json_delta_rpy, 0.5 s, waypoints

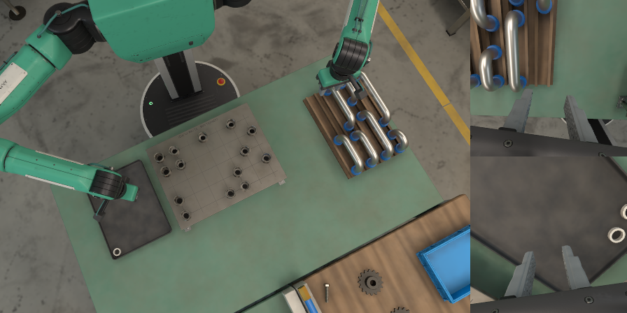R 524 -282 932, 0 -1 -100, -53 -85 1, 35. L 434 441 1076, 0 0 -100, 0 -100 0, 42. Base. Camera 784 20 2081, -23 7 -97, 32 95 -1

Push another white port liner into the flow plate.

{"right": {"position": {"x": -70.0, "y": -89.4, "z": -35.8}, "rotation": {"roll": 0.2, "pitch": 0.5, "yaw": 15.3}}, "left": {"position": {"x": 0.5, "y": -0.4, "z": 0.9}}}
